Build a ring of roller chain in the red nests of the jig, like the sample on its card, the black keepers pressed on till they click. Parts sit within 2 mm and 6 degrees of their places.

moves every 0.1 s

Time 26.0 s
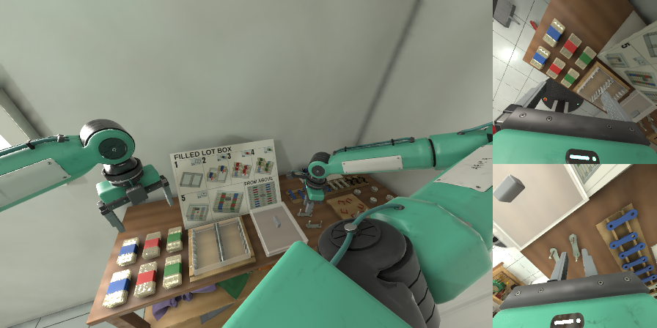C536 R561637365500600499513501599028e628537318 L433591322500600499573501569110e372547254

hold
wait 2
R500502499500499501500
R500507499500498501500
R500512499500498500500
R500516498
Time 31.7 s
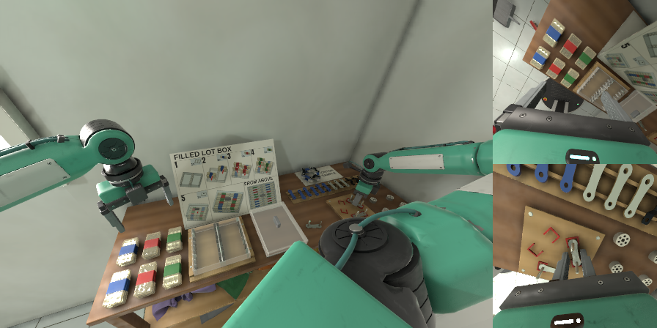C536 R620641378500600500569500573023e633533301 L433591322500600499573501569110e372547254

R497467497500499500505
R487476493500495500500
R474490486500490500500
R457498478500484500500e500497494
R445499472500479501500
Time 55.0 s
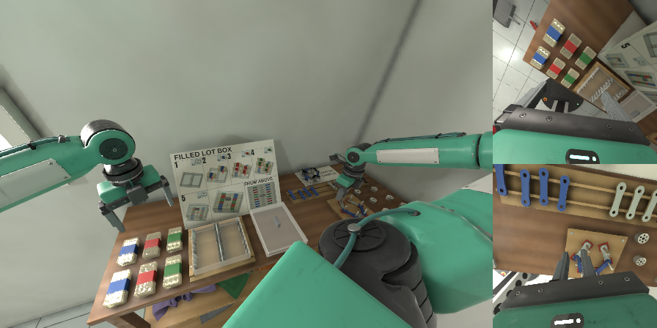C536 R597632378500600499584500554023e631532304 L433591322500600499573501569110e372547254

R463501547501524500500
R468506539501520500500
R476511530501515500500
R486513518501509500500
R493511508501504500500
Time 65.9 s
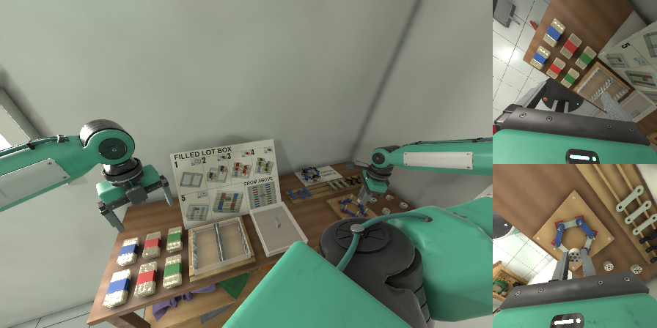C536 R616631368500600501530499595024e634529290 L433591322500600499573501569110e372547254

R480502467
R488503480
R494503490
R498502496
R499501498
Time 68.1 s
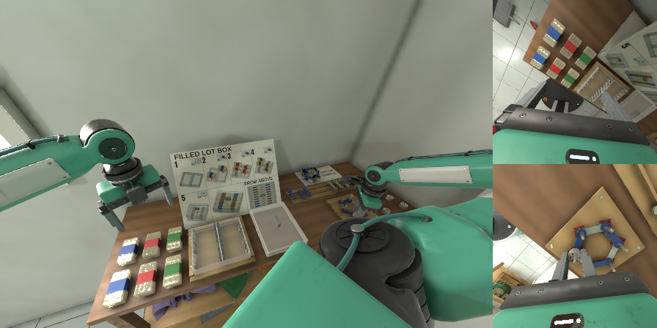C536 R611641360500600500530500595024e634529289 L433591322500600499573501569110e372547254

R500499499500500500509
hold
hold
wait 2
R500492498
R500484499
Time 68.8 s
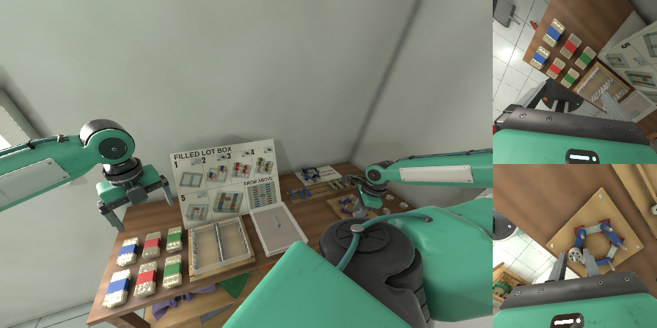C536 R611639360500600500530500595033e634529289 L433591322500600499573501569110e372547254

R501477499
R503476501500500500506
R514483508
R526493517
R539499527
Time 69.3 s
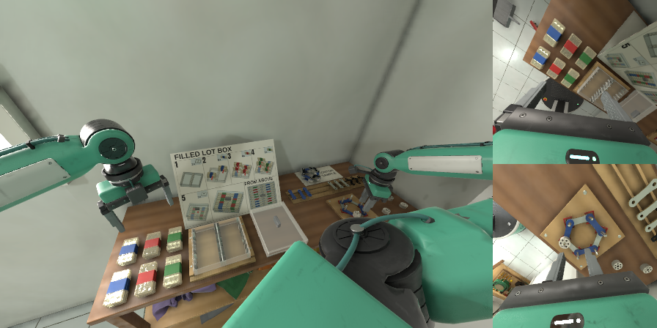C536 R619632366500600500530500595039e633527287 L433591322500600499573501569110e372547254

R548501532e505520518
R550501534
R548503532
R539508526
R529513519
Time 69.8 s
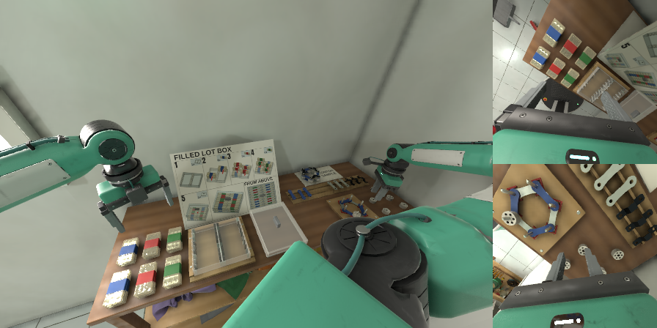C536 R642635382499600499530501595039e635538297 L433591322500600499573501569110e372547254

R517514511
R508512505
R503507501
R501503499
hold
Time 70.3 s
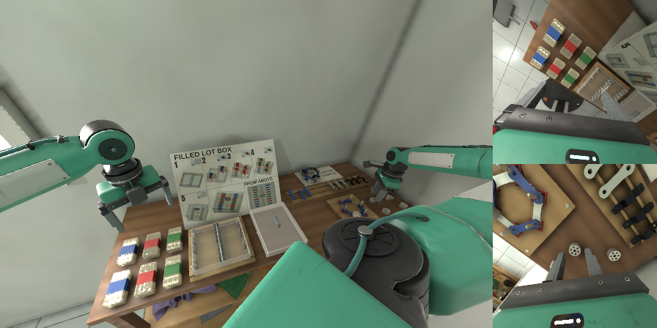C536 R646640384500600500530500596039e635542302 L433591322500600499573501569110e372547254

hold
R500499499
hold
R500500499
R500502499
R499506499
R499510499
R499512499
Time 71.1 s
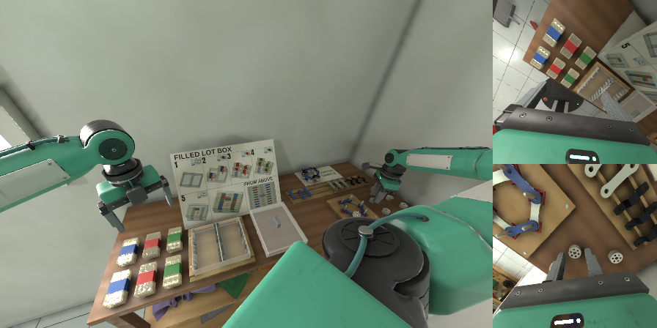C536 R646643384500600500530500595039e635543303 L433591322500600499573501569110e372547254

R500510499
R500506499
hold
hold
R500499498500500500461
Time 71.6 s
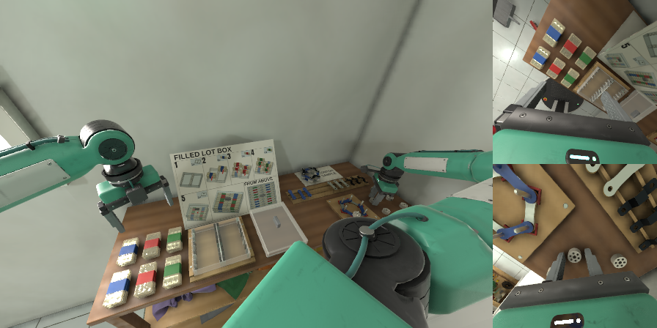C536 R645646384500600500530500595039e635544304 L433591322500600499573501569110e372547254

hold
hold
hold
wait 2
R500493499
R499484499
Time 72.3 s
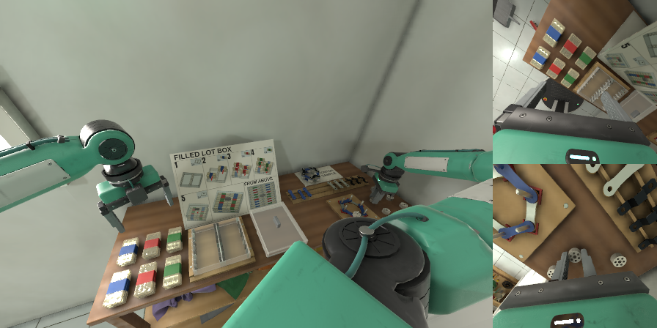C536 R646645384500600500530500595025e635544303 L433591322500600499573501569110e372547254

R497470497
R494462493
R483467483
R470479473
R462491466
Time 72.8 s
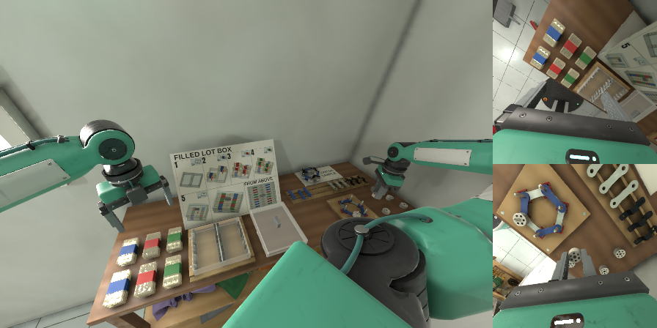C536 R636631376500600500530500595025e635535294 L433591322500600499573501569110e372547254

R459497463
R464500468
R473502475
R484503485
R492503492
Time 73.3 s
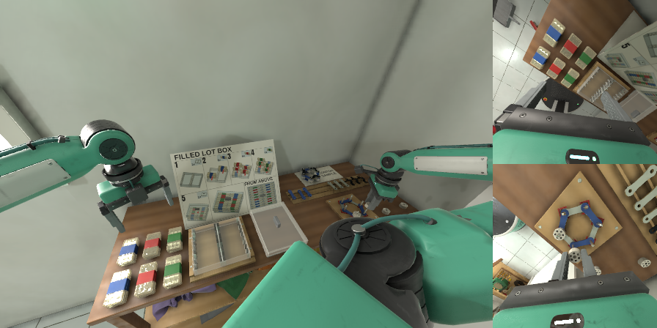C536 R622632364500600500530500595025e634528285 L433591322500600499573501569110e372547254

R497502496
R499501498
R500500499
hold
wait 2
R500501499
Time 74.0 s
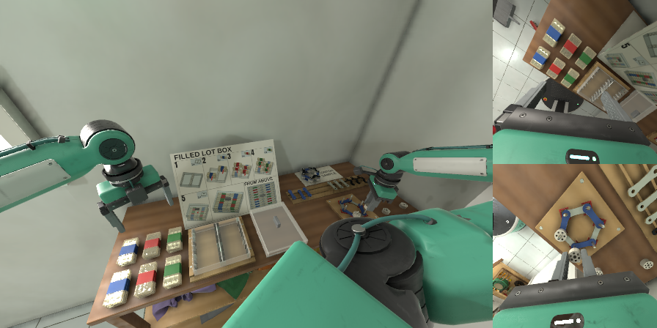C536 R622633364500600500530500595025e634528285 L433591322500600499573501569110e372547254

R500504499501500500500
R500506499
R500506498
R500508499
R500510499
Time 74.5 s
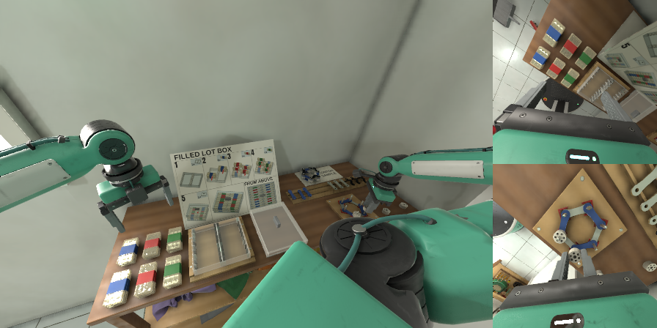C536 R622636364500600500530500595025e634529286 L433591322500600499573501569110e372547254

R500511499
R500511499
R500508498
R500505498
hold
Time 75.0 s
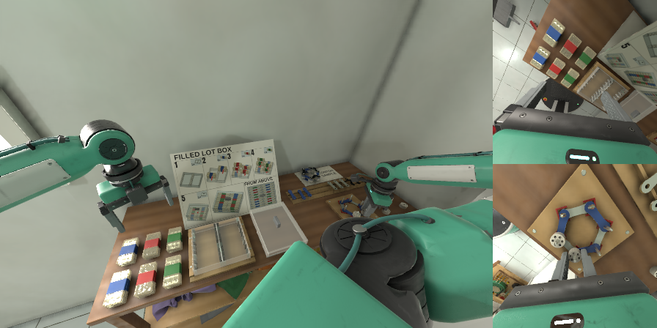C536 R622641364500600500530500595025e634531288 L433591322500600499573501569110e372547254

hold
hold
R500500499500500500510
R499500499500500500508
hold
hold
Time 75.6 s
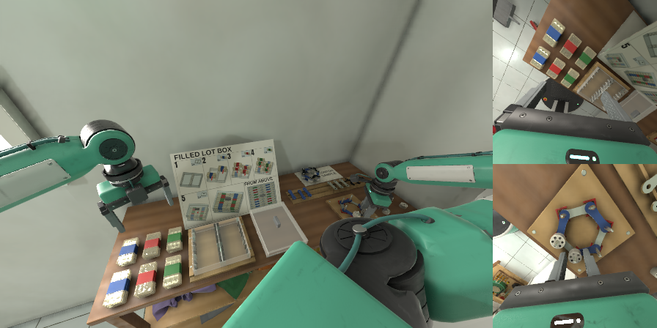C536 R622642364500600500530500595033e634531289 L433591322500600499573501569110e372547254

R500498499
hold
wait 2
R500492499
R501484499
R502477499e500496488
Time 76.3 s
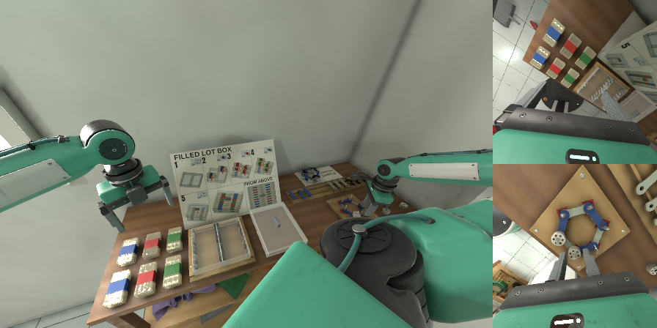C536 R622638364500600500530500595033e634530287 L433591322500600499573501569110e372547254

R504476499500500500506
R517483501
R532493505
R545501507
R551504508
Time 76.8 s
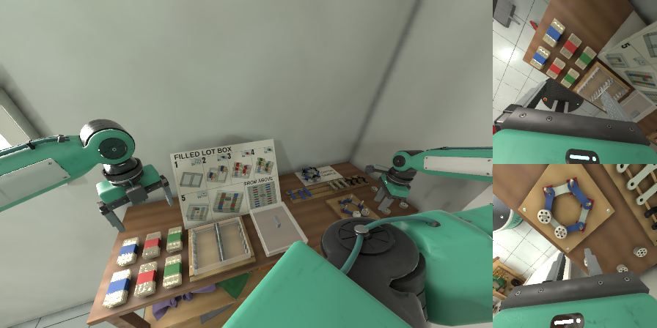C536 R637632366500600500530500595039e635531284 L433591322500600499573501569110e372547254

R546509507
R535513506
R521514503
R510512500
R504507499
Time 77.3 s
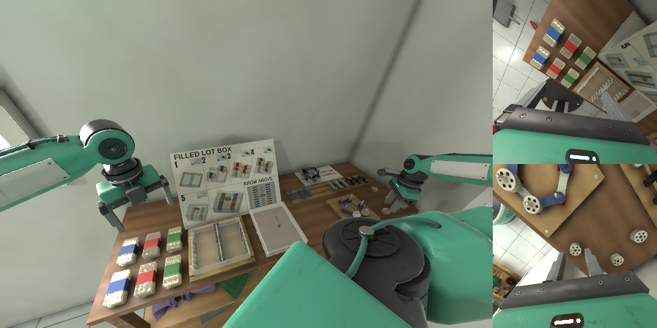C536 R650639368500600500530500595039e636538288 L433591322500600499573501569110e372547254

R501503499500500499500
R500501499
hold
R500499499
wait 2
R500502499
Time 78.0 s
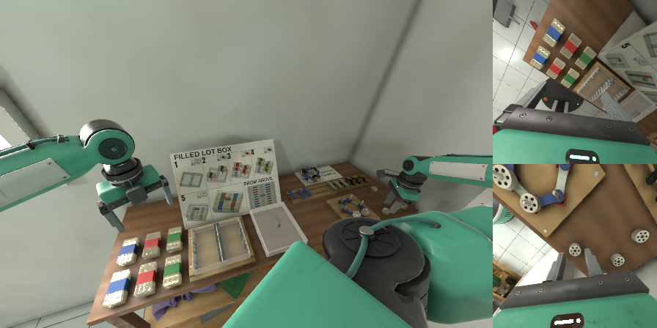C536 R650640369500600500530500595039e636538288 L433591322500600499573501569110e372547254

R500506499
R500511499
R500512499
R500510500
R500506499
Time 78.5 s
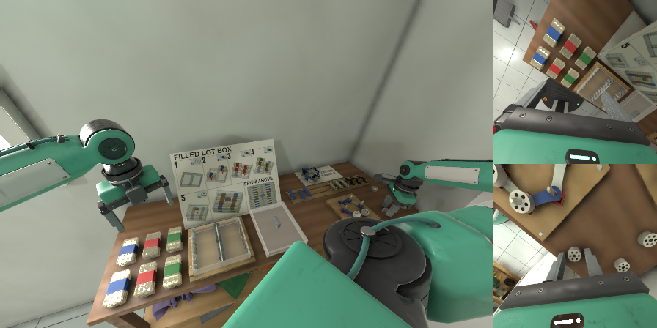C536 R650646369500600500530500596039e637541290 L433591322500600499573501569110e372547254

hold
hold
R499499499500500500461
hold
hold
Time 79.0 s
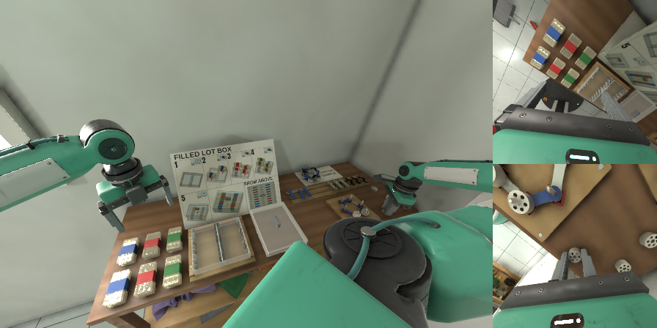C536 R650646369500600500530500595025e637541291 L433591322500600499573501569110e372547254

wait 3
R500493499
R499484499
R495470501
R487461503
R470467510
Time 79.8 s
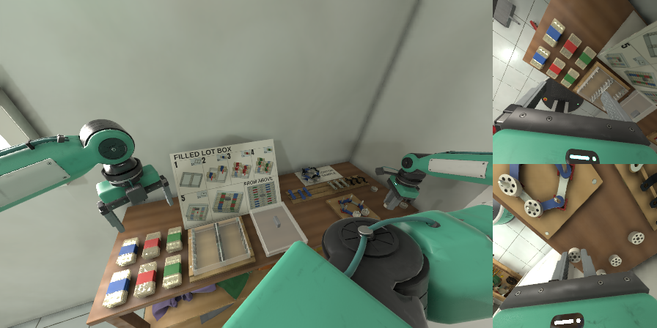C536 R648635370501600500530500595025e636536288 L433591322500600499573501569110e372547254

R454480516
R445492521
R445498521
R453500517
R464501512
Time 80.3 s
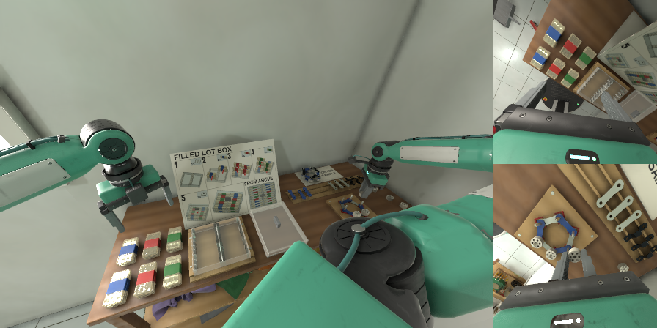C536 R622631380501600499530500595025e633533297 L433591322500600499573501569110e372547254

R479502507
R490503503
hold
R499500499
hold
hold
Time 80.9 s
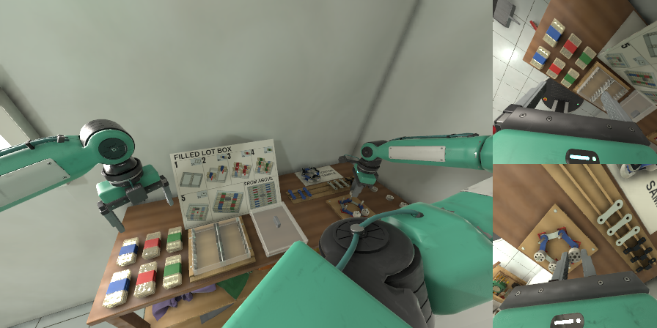C536 R616632382500600500530500595025e633533301 L433591322500600499573501569110e372547254

R500502499
R500505499
R500506499
R500506498
R500508498
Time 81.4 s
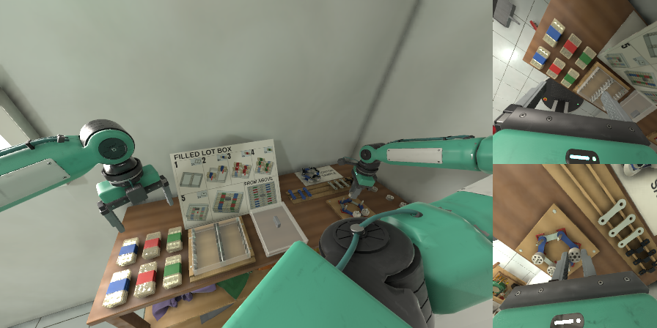C536 R616636382500600500530500595025e633534302 L433591322500600499573501569110e372547254

R500510499501500500500
R500511499
R500511498
R500508499
R500504499
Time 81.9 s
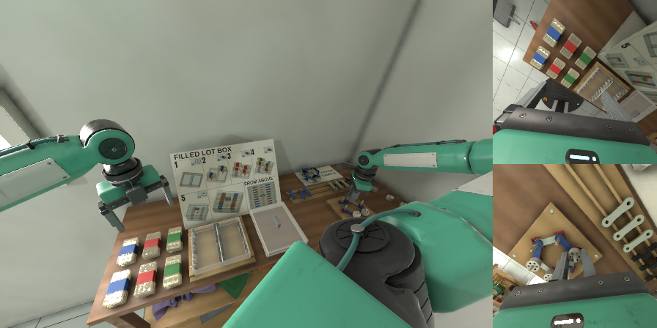C536 R616641382500600500530500595025e633536304 L433591322500600499573501569110e372547254

hold
hold
R500500499500500500510
R500500499500500500509
hold
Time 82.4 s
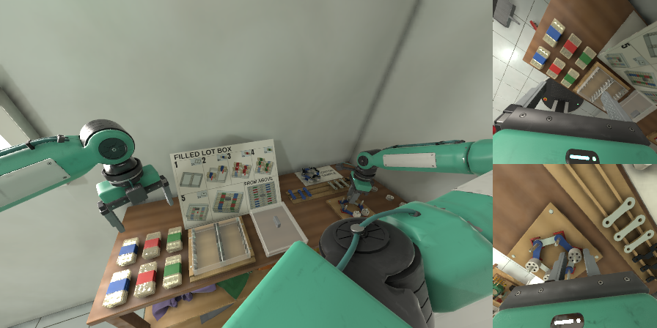C536 R616642382500600500530500595034e633536304 L433591322500600499573501569110e372547254

hold
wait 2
R500490499
R501482499
R502477499
R505477501500502500506
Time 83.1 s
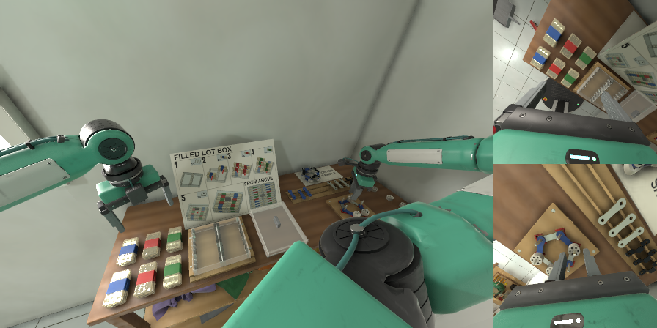C536 R617635382500600500530500595034e633534302 L433591322500600499573501569110e372547254

R519485508500509500500
R534494516500516500500e501510507
R548499523500523500500e500514515
R556500526500527500500
R559500527500528500500
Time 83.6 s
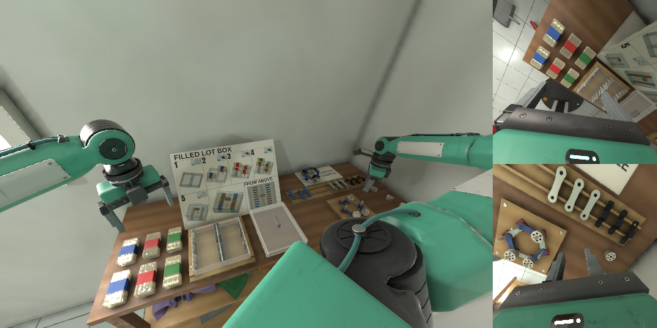C536 R639633393500600500562500579040e632538306 L433591322500600499573501569110e372547254

R556502526500527500500
R547507523501523500500
R536512517501517499500
R523514510501511499500
R512513505
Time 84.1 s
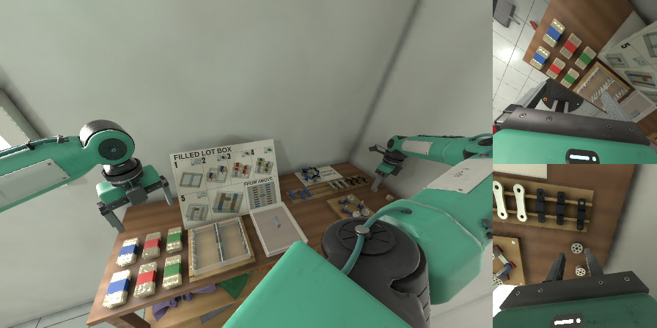C536 R658638402500600500584500555040e629547319 L433591322500600499573501569110e372547253

R504509501500502499500
R500504499
hold
R500499499
hold
hold
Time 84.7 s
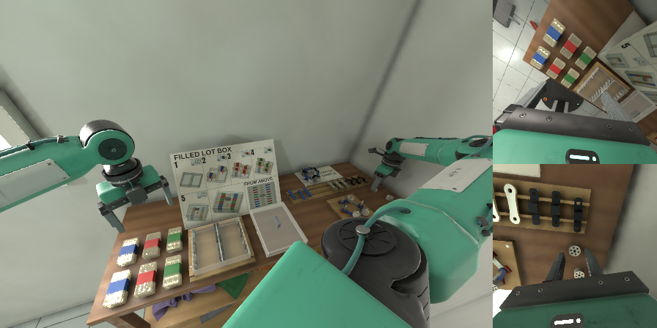C536 R659640403500600500584500554040e629549321 L433591322500600499573501569110e372547253

R500502499
R500506499
R500510499
R500512499
R499510499
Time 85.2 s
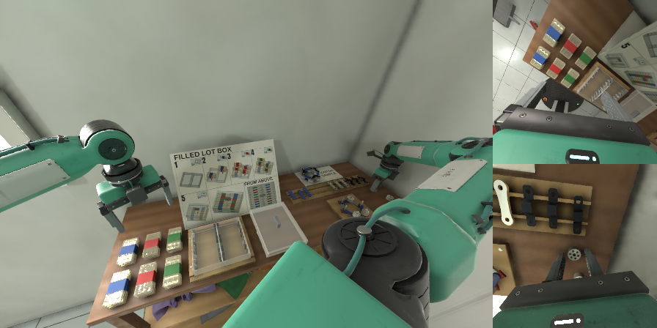C536 R659645403500600500584500554040e628551323 L433591322500600499573501569110e372547253

R499506499
hold
R500499499
hold
R500499499501500500461
hold
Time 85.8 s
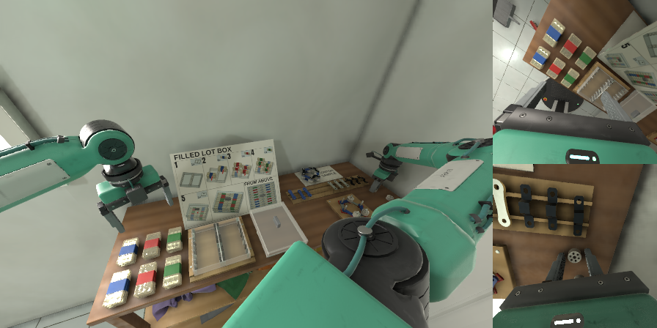C536 R659646403500600500584500554031e628552323 L433591322500600499573501569110e372547253

hold
hold
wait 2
R500492499
R499483498
R498469497
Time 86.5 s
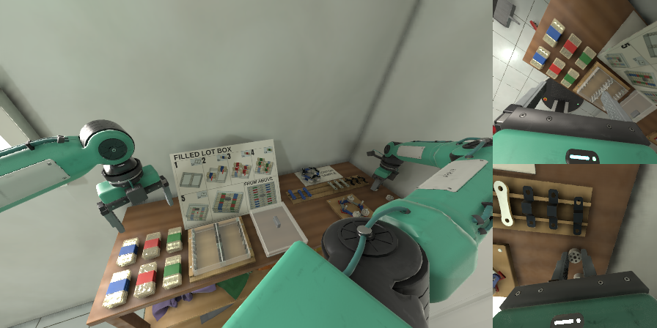C536 R659644403501600500584499554025e628550322 L433591322500600499573501569110e372547253

R495461494
R485467485
R472480476
R460491466
R453497460
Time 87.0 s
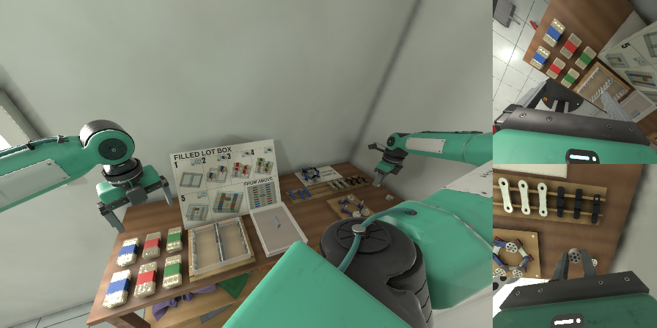C536 R648631394501600501584499554025e632539308 L433591322500600499573501569110e372547253

R451499458
R453500460
R461501467
R471502474
R482503484499500501500
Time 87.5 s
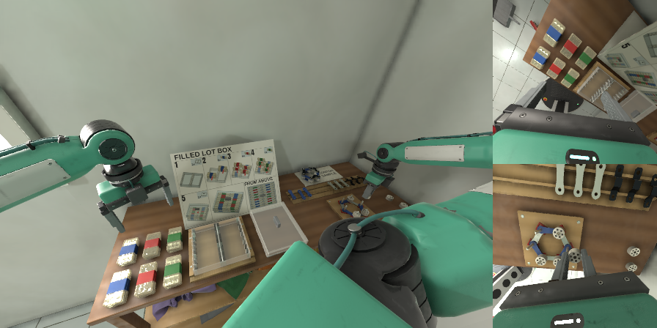C536 R627631376501600501584499554025e632528295 L433591322500600499573501569110e372547254

R491504492
R497503496
R499501498
hold
hold
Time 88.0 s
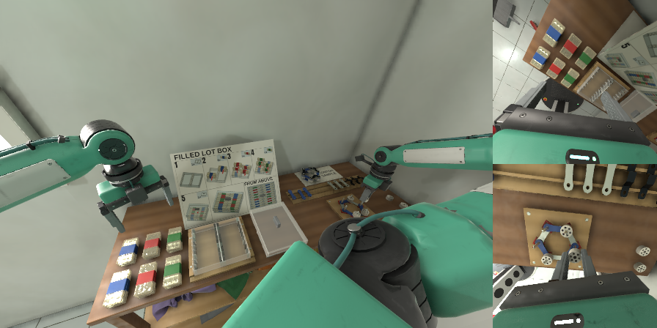C536 R624633374500600500584500554025e632528295 L433591322500600499573501569110e372547254

R500501499
R500504499
R500506499
R500507499
R500508499
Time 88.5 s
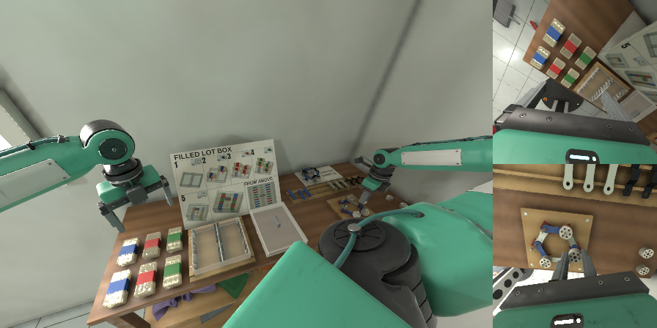C536 R624636374500600500584500554025e632529296 L433591322500600499573501569110e372547254

R500510499
R500511499
R500511499
R500508498
R500505499
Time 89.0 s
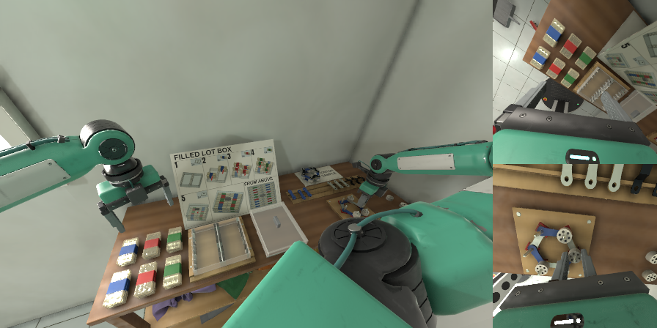C536 R624641374500600500584500554025e632531299 L433591322500600499573501569110e372547254

hold
hold
hold
R500500499501500500510
R500500499501500500508
R500499498500500500500
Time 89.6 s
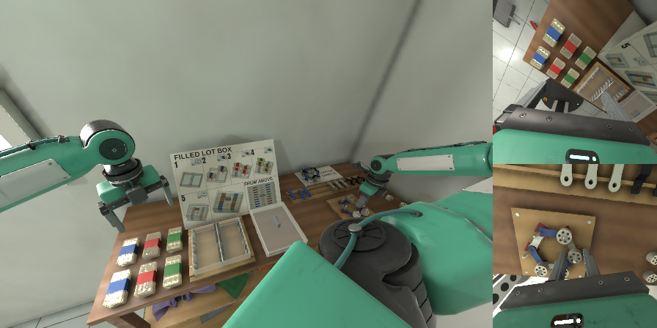C536 R624642374500600501584500554033e633531299 L433591322500600499573501569110e372547254

hold
hold
R500499499
hold
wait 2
R499491499
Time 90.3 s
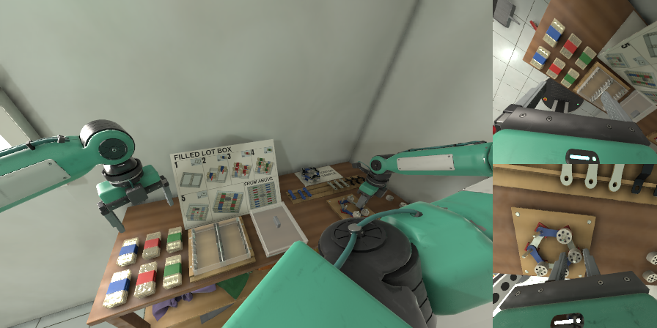C536 R624642374500600500584500554033e632531299 L433591322500600499573501569110e372547254

R500482499
R501475499
R503473500499499500506
R515481504496496497500
R529492510493493495500
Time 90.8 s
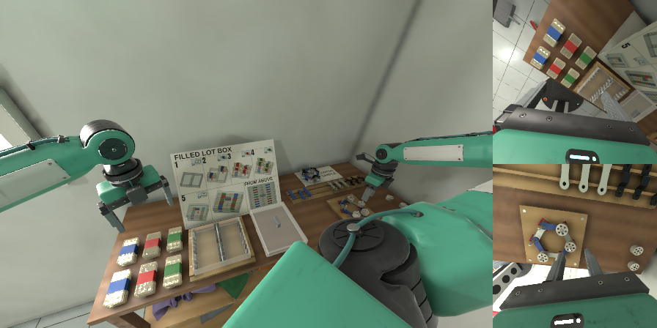C536 R629631376503600497582500557039e632528297 L433591322500600499573501569110e372547254

R545499517489489491500
R556500521486487489500
R560501522486486487500
R558503520488486486500
R549509516490488487500
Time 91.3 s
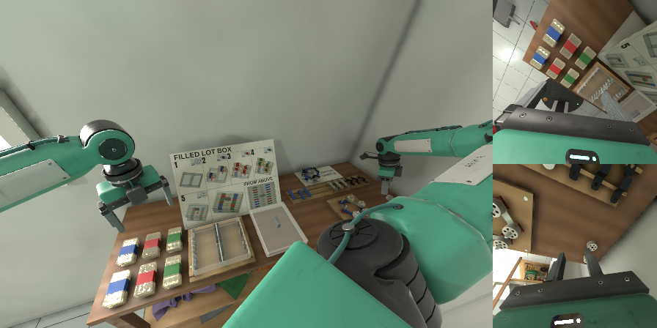C536 R657633386525594477566500575039e628535316 L433591322500600499573501569110e372547253

R538515512492490490500
R524517508496494493500
R512515503498497496500
R504509500
R501503499
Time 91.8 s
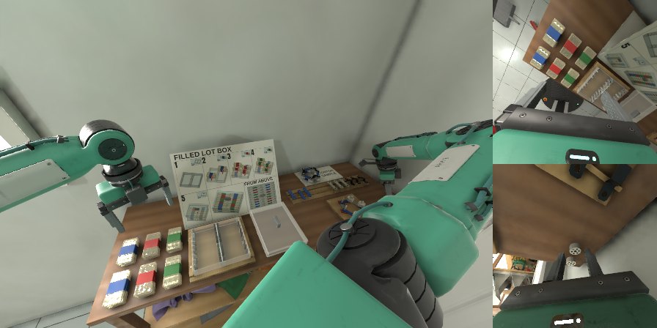C536 R665640389534590473561501580039e625542326 L433591322500600499573501569110e372547253

R500500499
hold
hold
R501503498
R503507497
R504510496
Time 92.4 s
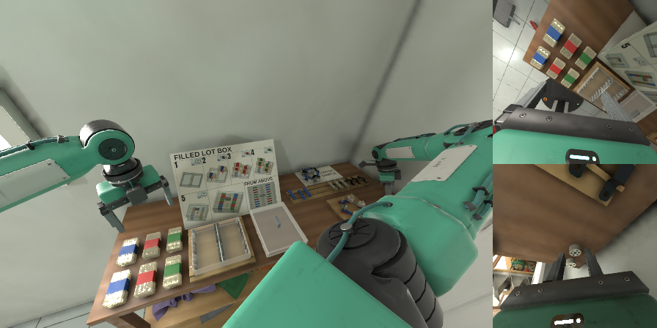C536 R666642389534590474560500580039e625543327 L433591322500600499573501569110e372547253

R505511495
R504509496
R503505497
R501502498
hold
